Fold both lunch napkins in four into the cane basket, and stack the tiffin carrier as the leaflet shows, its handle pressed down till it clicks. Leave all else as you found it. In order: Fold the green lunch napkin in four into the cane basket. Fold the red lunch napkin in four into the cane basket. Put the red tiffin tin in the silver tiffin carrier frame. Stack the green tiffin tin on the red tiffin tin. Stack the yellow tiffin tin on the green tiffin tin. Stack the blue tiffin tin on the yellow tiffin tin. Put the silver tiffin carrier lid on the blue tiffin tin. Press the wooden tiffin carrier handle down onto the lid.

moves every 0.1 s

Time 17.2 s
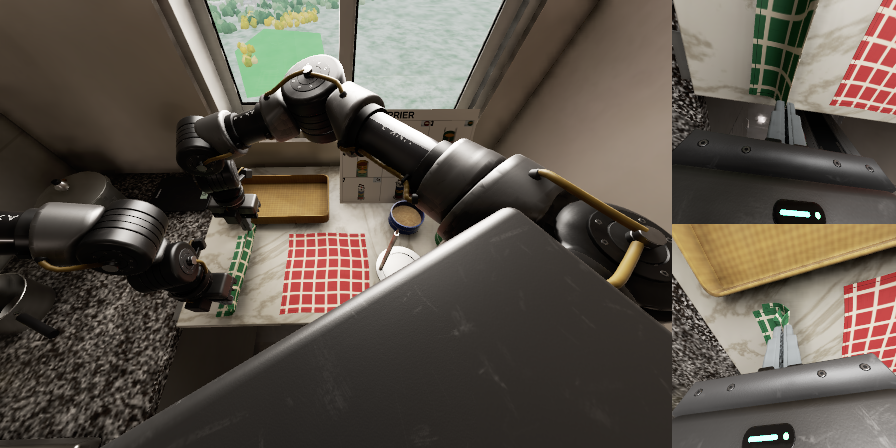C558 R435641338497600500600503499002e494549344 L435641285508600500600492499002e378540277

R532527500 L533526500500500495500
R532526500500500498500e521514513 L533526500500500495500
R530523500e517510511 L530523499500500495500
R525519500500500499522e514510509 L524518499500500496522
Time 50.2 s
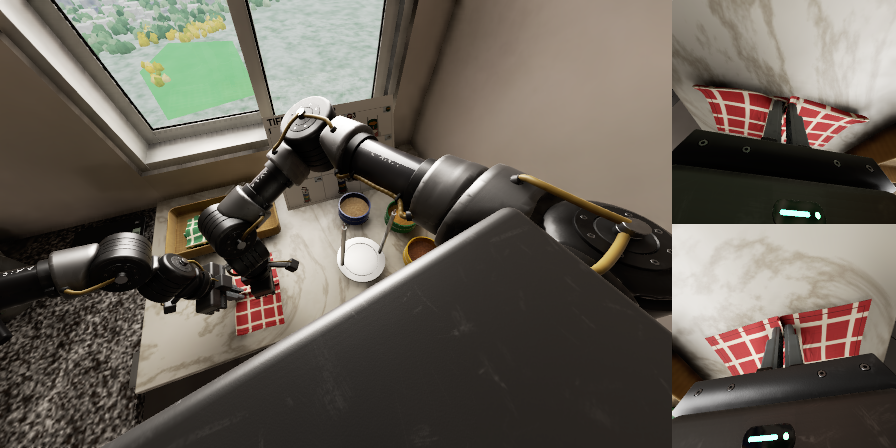C558 R452659300500600500529500404004e490562339 L432658294531595510470500596008e363565259

R501503501500500500497 L500503500500500500497
hold
hold
hold
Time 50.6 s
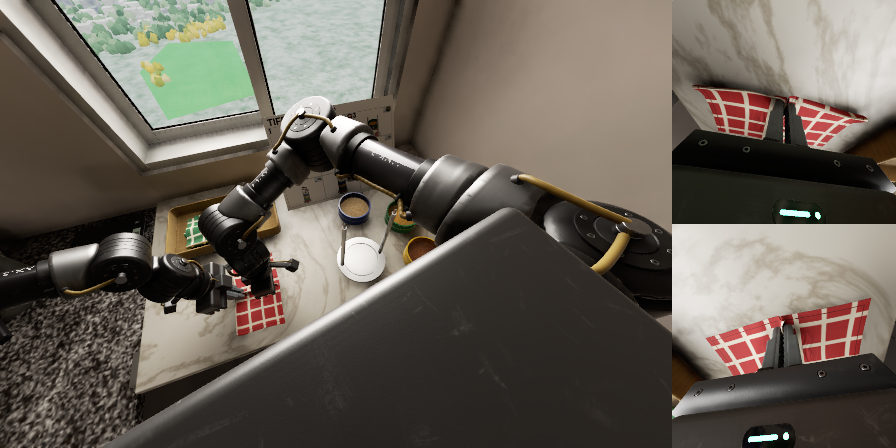C558 R452659300499600500529500404003e490562339 L432658294531595511470499595005e363565259

L500503500499500500497
hold
hold
R500489501 L499489500
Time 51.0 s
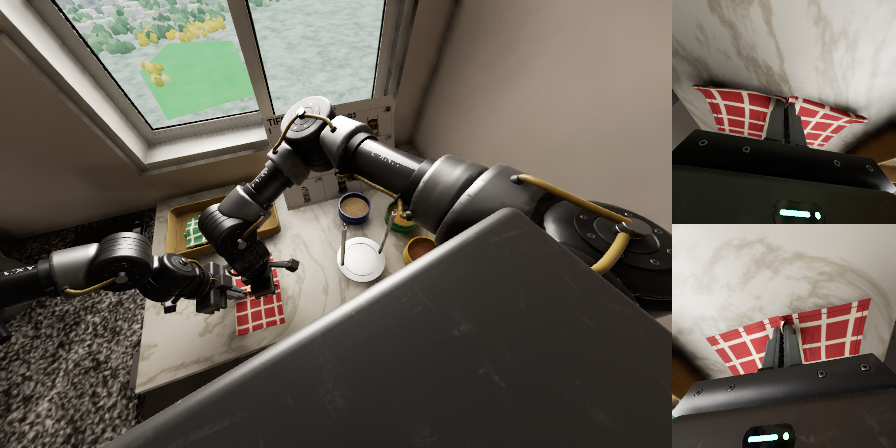C558 R452658300500600500529500404003e490562339 L432658294531595510470500595003e363565259

R500474501 L499474500e496478501
R500460502501500500500 L499460502501500500500e497468502
R500452504502500500500e497453502 L500453503502500501500
R499448507503500500500e499443501 L499448506502500501500
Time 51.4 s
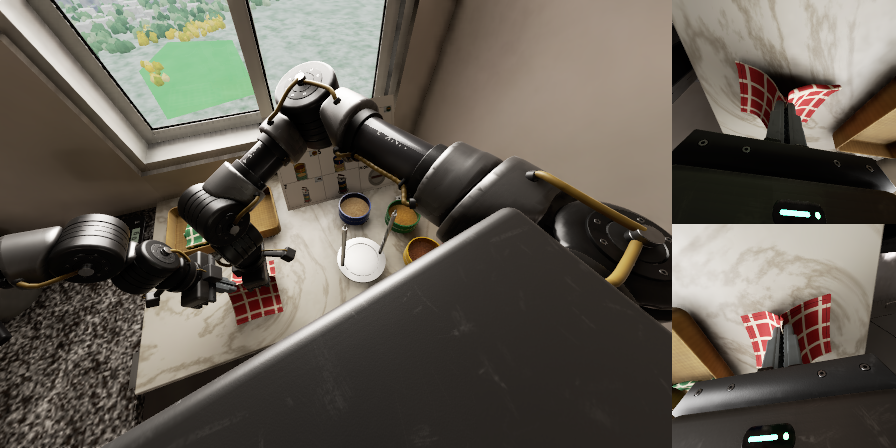C558 R452642301499600502529502404003e490550340 L432641295530595512470498595003e361554258

R497448513503500501500e503445499 L497448512503501501500
R494455526504500501500e511463505 L493454525503500501500
R491464539504499501500e516474509 L491463539504500502500
R489476550504499501500e517484511 L489475550504499502500
